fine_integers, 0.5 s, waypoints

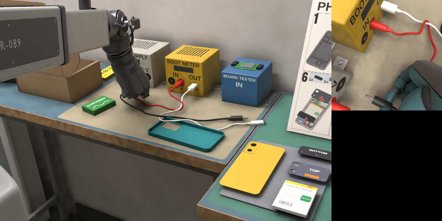R 758 216 26, 39 58 -71, -3 -76 -64, 0, tips 19 37 104, 19 58 104, 7 33 70, -8 29 64, -17 30 57. Base. Camera -91 -433 505, 75 48 -46, 50 -86 -8
75841,21563,2601,-24070,2108,-4738,0,1897,3654,10397,1889,5778,10404,681,3255,6976,-771,2865,6408,-1691,3041,5655,0,0,0

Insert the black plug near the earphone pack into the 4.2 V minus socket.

78196,21431,2906,-24088,2106,-4771,0,1900,4056,10108,2009,5179,10057,675,3258,7046,-780,2893,6314,-1604,3050,5707,-8,-17,1
